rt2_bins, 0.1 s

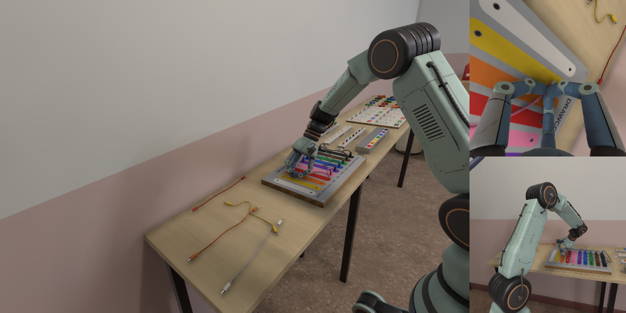R 473 -104 31, 19 50 -85, 97 6 25, 3, tips 0 -11 134, 5 3 130, -9 7 134. Base. Camera 53 584 495, 66 -62 -42, -72 -69 -9

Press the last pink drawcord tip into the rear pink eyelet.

0 129 124 139 124 133 126 255 128 129 128 128 128 128 128 128 128 128 128 128
